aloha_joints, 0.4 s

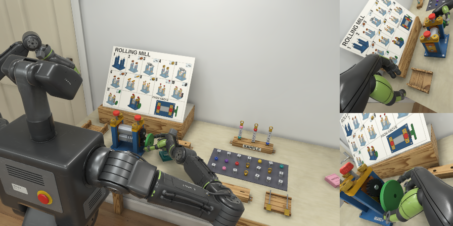R joints 31 63 -50 115 95 -15 44, 460 -119 64, 0 94 -35, 100 1 0, 52, tips 15 1 125, 14 91 126, 6 45 62, -10 43 55, -22 42 50. L joints 96 63 -60 101 102 -87 -2, 454 261 272, 0 0 -100, -71 70 0, 35, tips 15 -22 124, 24 -71 125, 6 -72 125, -10 -40 66, -21 -39 59. Torso joints 368. Base. Camera -484 -546 821, 81 29 -51, 35 -94 2
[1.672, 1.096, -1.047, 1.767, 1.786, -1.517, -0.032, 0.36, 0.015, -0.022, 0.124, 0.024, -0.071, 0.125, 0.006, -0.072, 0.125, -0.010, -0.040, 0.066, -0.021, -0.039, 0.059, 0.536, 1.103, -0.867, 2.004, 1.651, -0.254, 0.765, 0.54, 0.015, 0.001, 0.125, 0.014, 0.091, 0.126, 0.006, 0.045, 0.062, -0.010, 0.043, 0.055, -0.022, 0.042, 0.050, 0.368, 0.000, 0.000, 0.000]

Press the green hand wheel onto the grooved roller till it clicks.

[1.672, 1.097, -1.047, 1.767, 1.787, -1.517, -0.032, 0.36, 0.015, -0.022, 0.124, 0.024, -0.072, 0.125, 0.006, -0.072, 0.125, -0.010, -0.040, 0.066, -0.021, -0.039, 0.059, 0.553, 1.093, -0.888, 2.010, 1.578, -0.247, 0.837, 0.49, 0.015, 0.000, 0.125, 0.014, 0.089, 0.126, 0.006, 0.045, 0.062, -0.010, 0.044, 0.055, -0.022, 0.042, 0.050, 0.368, 0.000, 0.000, 0.001]
